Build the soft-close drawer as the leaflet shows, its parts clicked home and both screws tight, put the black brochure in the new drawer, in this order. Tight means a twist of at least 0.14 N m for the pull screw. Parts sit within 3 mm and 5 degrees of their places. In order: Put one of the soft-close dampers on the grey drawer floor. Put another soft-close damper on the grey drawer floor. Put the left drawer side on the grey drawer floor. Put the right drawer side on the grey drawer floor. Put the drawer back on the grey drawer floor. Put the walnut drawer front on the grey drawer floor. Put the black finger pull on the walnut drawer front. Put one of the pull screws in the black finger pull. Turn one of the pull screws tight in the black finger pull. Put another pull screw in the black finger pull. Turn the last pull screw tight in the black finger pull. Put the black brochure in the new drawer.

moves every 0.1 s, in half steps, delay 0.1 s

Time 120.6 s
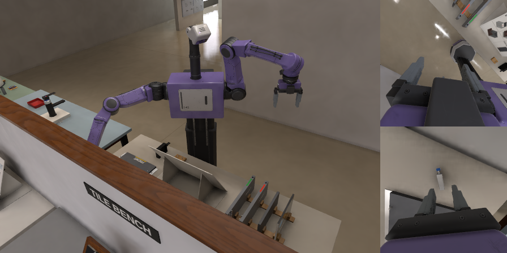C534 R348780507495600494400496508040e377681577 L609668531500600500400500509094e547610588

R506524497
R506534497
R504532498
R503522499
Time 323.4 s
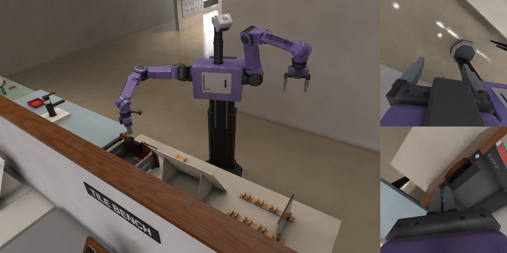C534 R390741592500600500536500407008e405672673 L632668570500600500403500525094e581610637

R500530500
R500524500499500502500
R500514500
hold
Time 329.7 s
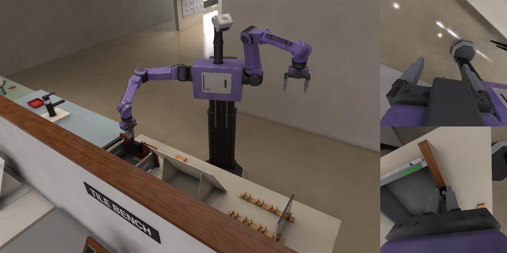C534 R390749592500600500557500582017e405677673 L632668570500600500403500525094e581611637

R500498500500372500500
R500500500500372500500
R500500500500372500500
R501500498500372500500
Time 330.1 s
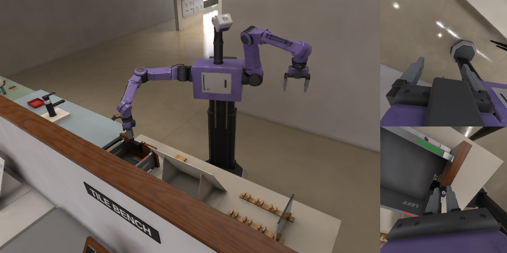C534 R390749592500600500480500598017e405676673 L632668570500600500403500525094e581611637

R500500500499372502500
R500500500499372502500
R500500500500372500500
R500500500502372501500
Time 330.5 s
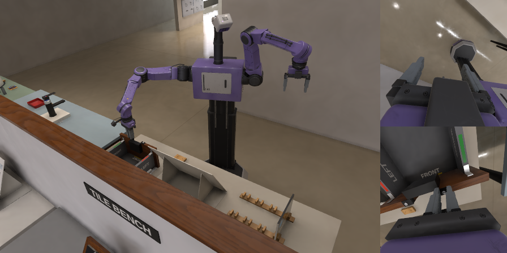C534 R390749592500600499416500554017e405675673 L632668570500600500403500525094e581611637

R500500500500372500500
R500498500500372500500
R500498500500372500500
R499500502500372500500
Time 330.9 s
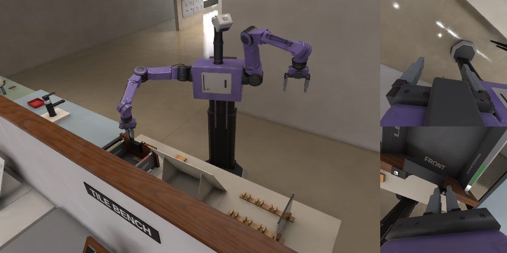C534 R390749592500600500403500478017e405674672 L632668570500600500403500525094e581611637

R500500500500372500500
R502500501500372500500e499502502
R500500500502372501500
R500500500502372501500
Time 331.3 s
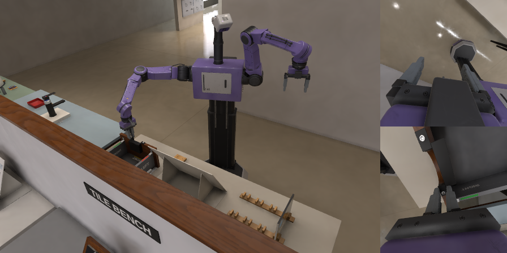C534 R390749592500600499448500414017e405674672 L632668570500600500403500525094e581610637

R500500500500372500500
R500500500500372500500
R500500500500396500500
R500500500500438500500
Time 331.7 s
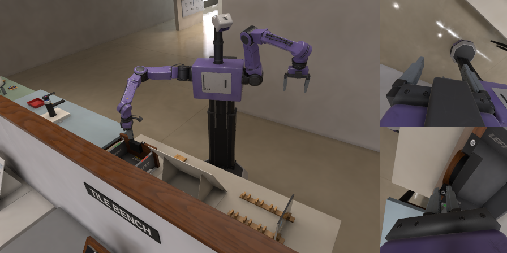C534 R390749592500600500525500403017e405673672 L632668570500600500403500525094e581610637

R500498500500476500500
hold
hold
hold
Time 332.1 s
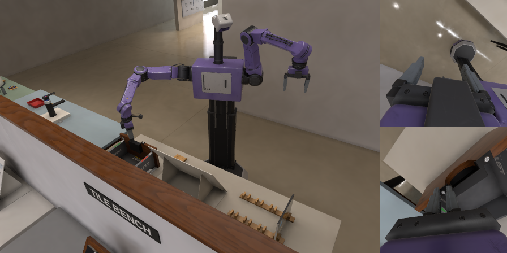C534 R390749592500600500542500409017e405673672 L632668570500600500403500525094e581610637

R500500500500500500483
hold
hold
hold
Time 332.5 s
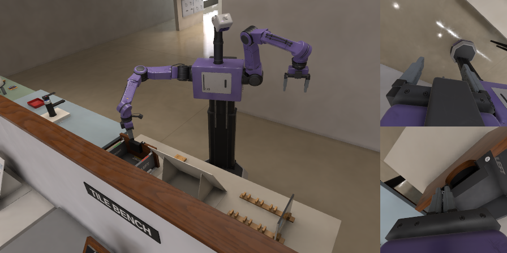C534 R390749592500600500542500409008e405673672 L632668570500600500403500525094e581610637

R500500500500524500500
R500500500500566500500
R500500500500604500500
R500500500500622500500
